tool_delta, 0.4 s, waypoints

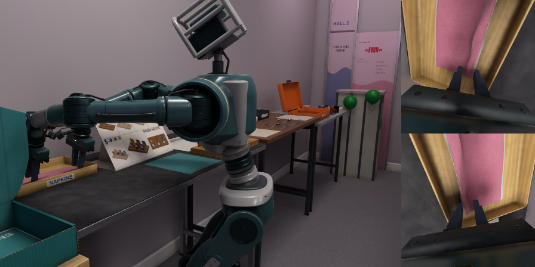R -480 380 1311, -22 97 13, -82 -25 51, 25. L -586 379 1156, -22 96 15, 82 27 -51, 25. Base. Camera 1263, 0 19 98, 100 0 0

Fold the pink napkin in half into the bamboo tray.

R495499470501500500505 L504502469499500500505 B500500500
